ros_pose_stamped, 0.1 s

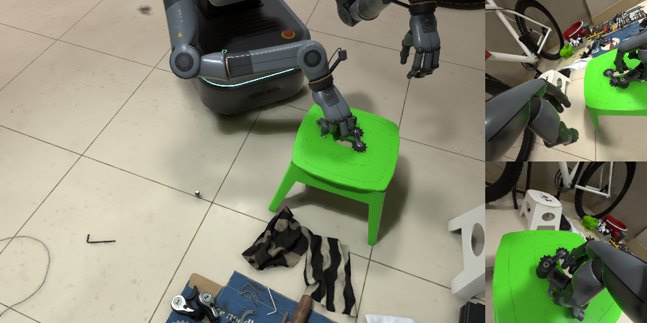R 574 64 242, 1 22 -98, 100 0 1, 45, tips 17 15 124, 26 77 125, 6 77 125, -13 40 67. L 541 278 362, 0 0 -100, -98 19 0, 42, tips 16 -17 124, 26 -76 124, 6 -76 124, -15 -77 121. Camera 1132 -464 1052, -55 23 -81, 39 92 0
right_pose: {position: {x: 0.5738, y: 0.0635, z: 0.2425}, orientation: {x: -0.702, y: -0.703, z: -0.082, w: 0.073}}
right_gripper: {position: 0.0452}
right_thumb: {thumb_x: 0.0168, thumb_y: 0.0150, thumb_z: 0.1239}
right_index: {index_x: 0.0262, index_y: 0.0765, index_z: 0.1250}
right_middle: {middle_x: 0.0056, middle_y: 0.0767, middle_z: 0.1249}
right_ring: {ring_x: -0.0131, ring_y: 0.0404, ring_z: 0.0666}
left_pose: {position: {x: 0.5413, y: 0.2783, z: 0.3622}, orientation: {x: 0.638, y: -0.770, z: 0.000, w: 0.000}}
left_gripper: {position: 0.0422}
left_thumb: {thumb_x: 0.0163, thumb_y: -0.0173, thumb_z: 0.1238}
left_index: {index_x: 0.0262, index_y: -0.0760, index_z: 0.1244}
left_middle: {middle_x: 0.0056, middle_y: -0.0762, middle_z: 0.1241}
left_ring: {ring_x: -0.0152, ring_y: -0.0765, ring_z: 0.1211}

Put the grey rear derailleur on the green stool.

right_pose: {position: {x: 0.5743, y: 0.0622, z: 0.2425}, orientation: {x: -0.702, y: -0.703, z: -0.082, w: 0.073}}
right_gripper: {position: 0.0445}
right_thumb: {thumb_x: 0.0163, thumb_y: 0.0153, thumb_z: 0.1238}
right_index: {index_x: 0.0267, index_y: 0.0766, index_z: 0.1250}
right_middle: {middle_x: 0.0056, middle_y: 0.0763, middle_z: 0.1248}
right_ring: {ring_x: -0.0132, ring_y: 0.0405, ring_z: 0.0664}
left_pose: {position: {x: 0.5414, y: 0.2783, z: 0.3623}, orientation: {x: 0.638, y: -0.770, z: 0.001, w: 0.000}}
left_gripper: {position: 0.0424}
left_thumb: {thumb_x: 0.0165, thumb_y: -0.0172, thumb_z: 0.1234}
left_index: {index_x: 0.0258, index_y: -0.0763, index_z: 0.1244}
left_middle: {middle_x: 0.0056, middle_y: -0.0764, middle_z: 0.1242}
left_ring: {ring_x: -0.0157, ring_y: -0.0769, ring_z: 0.1211}
